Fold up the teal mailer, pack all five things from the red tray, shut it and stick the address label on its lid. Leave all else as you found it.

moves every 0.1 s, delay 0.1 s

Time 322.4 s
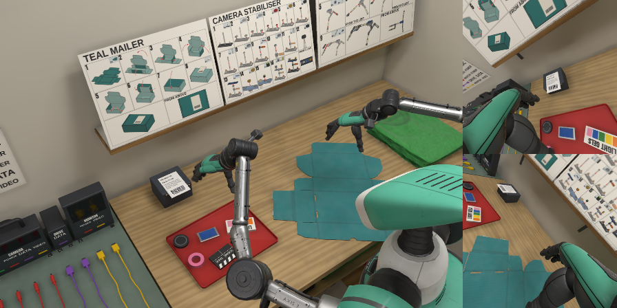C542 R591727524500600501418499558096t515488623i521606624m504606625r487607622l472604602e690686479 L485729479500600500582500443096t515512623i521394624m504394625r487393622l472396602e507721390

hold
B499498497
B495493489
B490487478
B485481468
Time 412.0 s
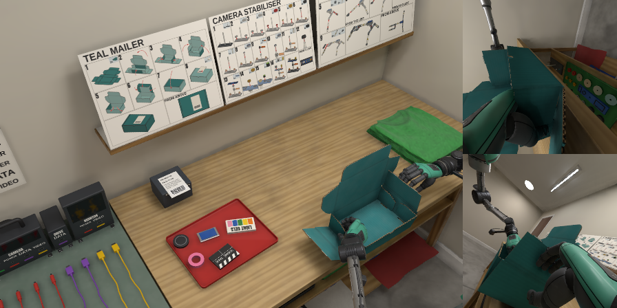C542 R647768505430564468442423473045t515517624i521576625m504577625r487577621l473579609e742745464 L589786473465565568411500454000t516463624i521450626m504449625r487451622l473446609e578741348

R480506490499494501500
R481507491502495498500i500503501 L500504500500500500500i500503499m500503499l500499500
R484507493505496492500
R487506494507497487500i500505501 Lr500499500
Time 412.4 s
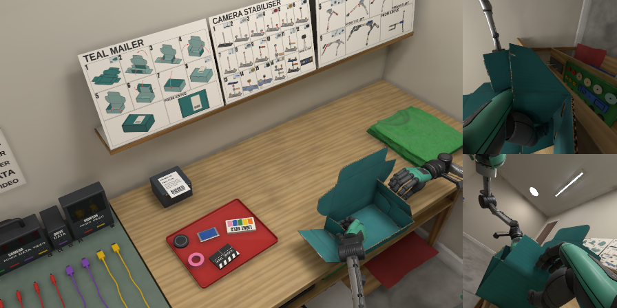C542 R640770501433564462445423468044t515517624i521575625m504577625r487577621l473579609e734745465 L588786473465564568411500454000t516463624i521448626m504451625r488454621l473445609e578741348

R491507495509499485500i500504500
R494510496510500484500
R495512497510500483500
R495516497510500483500e503490509
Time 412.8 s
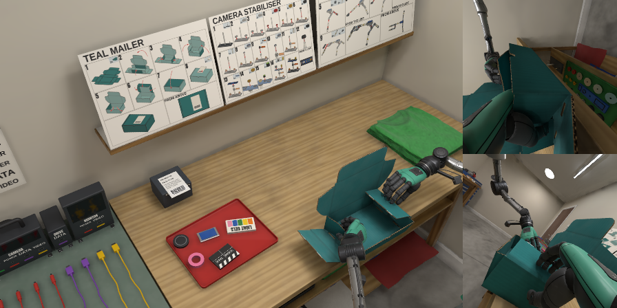C542 R637773499449581470431441458047t515517624i521579625m504578624r487577621l473579609e734742468 L588786473465564568411500454000t516464624i521448626m504451625r488453621l473445609e578741348

R495517497510500483500i500499500
R496520497510500482500i500498500m499498502
R498521497510501481500i500497500m499495502
R500525498510501480500i500495500m499493503
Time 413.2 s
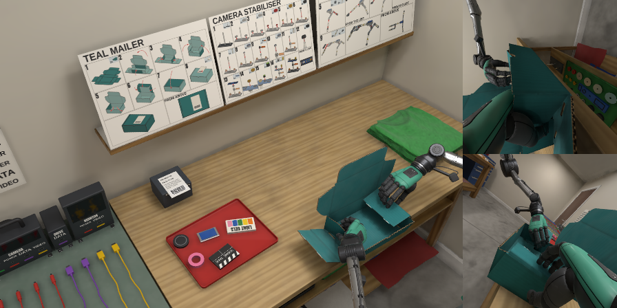C542 R635774499467593482421463451050t515517624i521581625m504582624r487577621l473579609e734738472 L588786472464564568411500454000t516464624i521448626m504451625r488453621l473445609e578741348

R502528499510500479500i500494500m500492503
R503531501510500478500i500493500m500492504
R505533502507501482500i500492500m500492504
Rm499492504
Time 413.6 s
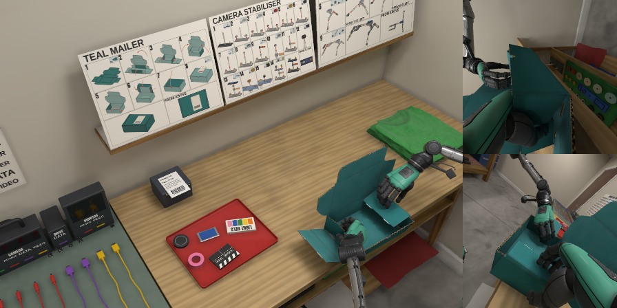C542 R634773498485599494416484449048t515517624i521580625m504579623r487577621l473579609e732733476 L588786472464564568411500454000t516464624i521448626m504451625r488453621l473445609e578741349

Ri499493501
Ri499493501m499493505
R508535504
R506526503i500493501
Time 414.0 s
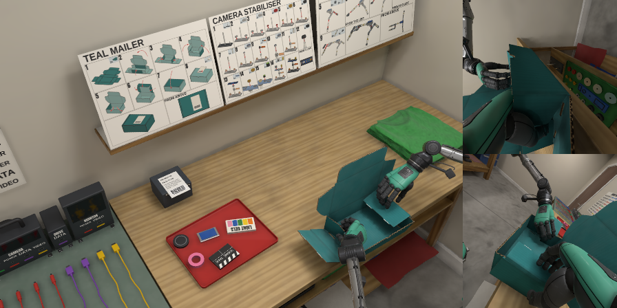C542 R634772498485599494416484449046t515517624i521578625m504578624r487577621l473579609e731733476 L588786472465564568411500454000t516464624i521449626m504451625r488452621l473445609e578741349

R504516502i500493500
R502506501m500494504
R502496501
R505487502501500496500i500501500
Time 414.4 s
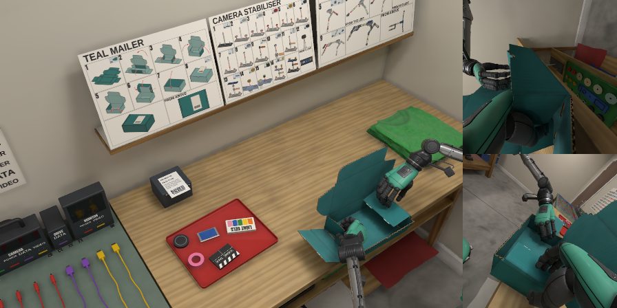C542 R634771498490599495415489449042t515517624i521572626m503576628r487577621l473579609e731732477 L588786472465564568411500454000t516463624i521448626m504451625r488452621l473445609e578741348

R508478503500500499500i500505500m501499501e507489505
R510473502500501500500m501502501e511488505
R511473501499501500500i500504500m500504498e512490503
R513475501499501500500m500504497e513491502
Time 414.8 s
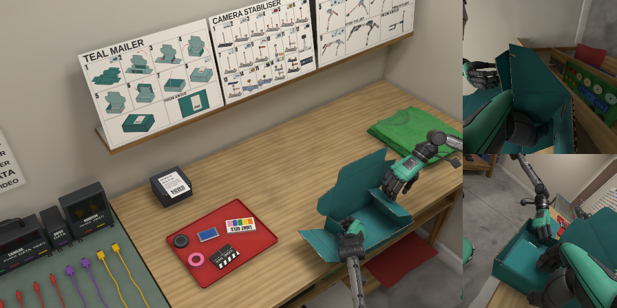C542 R638761498491599495414490450043t515517624i521576626m504574629r487577621l473579609e734728479 L588786473465564568411500454000t516463624i521448626m504451625r488452621l473445609e578741348

R514476500500503500500m500503497
R511479494502506499500m500502498
R507482487503508497500m500500499
R500488481504510495500 Lt501488497l500499500
